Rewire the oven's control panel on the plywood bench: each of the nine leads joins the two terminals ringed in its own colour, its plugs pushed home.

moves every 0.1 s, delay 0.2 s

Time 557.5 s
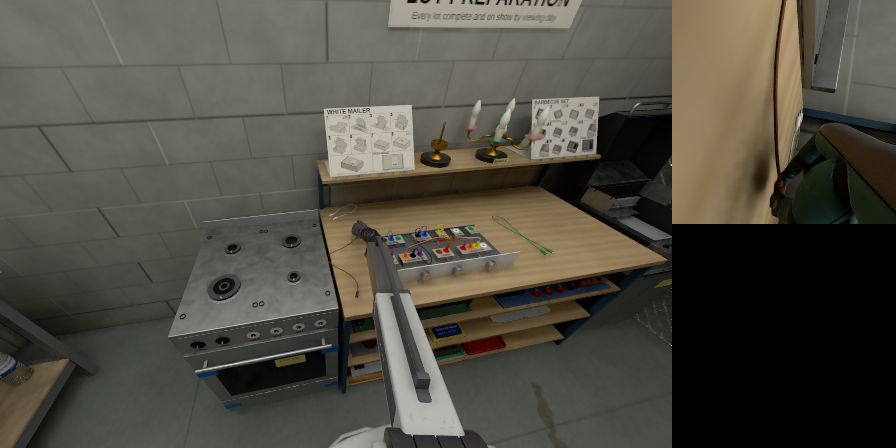C538 R540704491541556572415496552000t514541621i515564622m506535579r492528568l484530559e544667419

hold
R500498500m500499497r500501498
R500485499502500501500
R501468497503500502500t500505498m500498498
R503451491501500507500
R505439484498500513500
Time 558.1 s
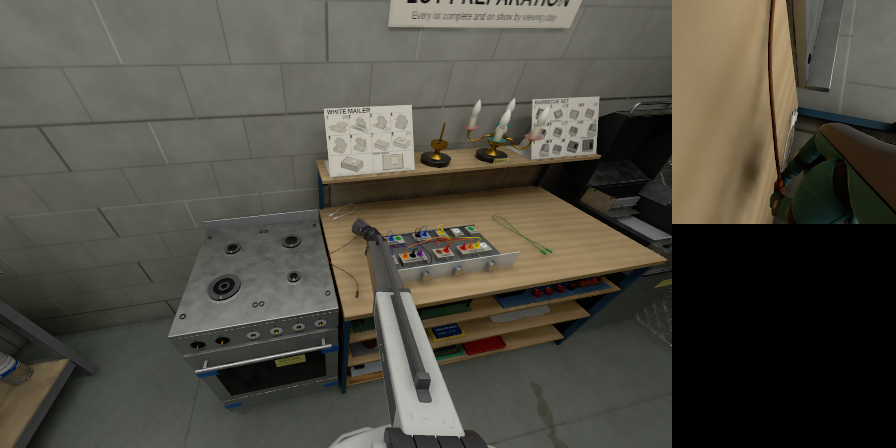C538 R540697490540555573415493552000t514541621i515564622m506534574r492529566l483531558e544662417

R506434479496500518500t500506498i501494499m500499499r499500498
R506436474493500521500t500507498i501492499m500500498r499500497
R504441467491500522500t501509497i502491498l501500500
R502446460489500521500t502511496i502489498m500500497
R499452453488499520500t502513495i502488497
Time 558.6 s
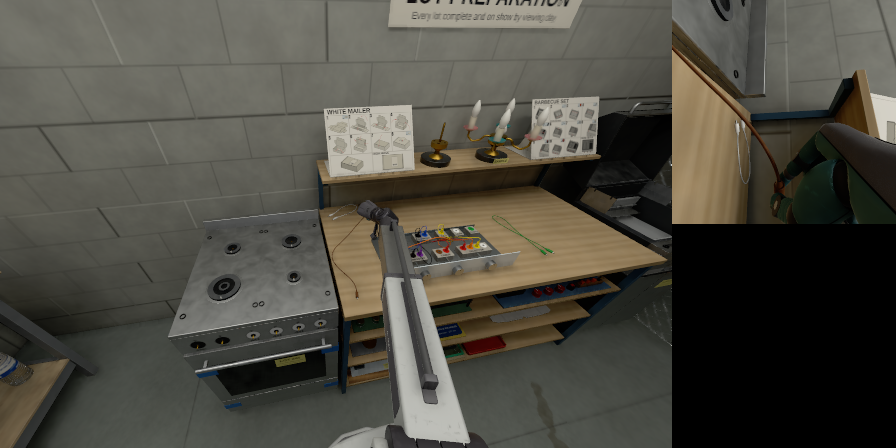C538 R541668480523570568420474554000t513541621i516564622m506533573r492529566l483531558e551639409

R497458448487500520500t502514494i501487497
R494461446486500519500l500501500
R494462446485500517500t503516494i502485496
R494463446484500516500t503517494i502485496r500500498
R494464446484500515500
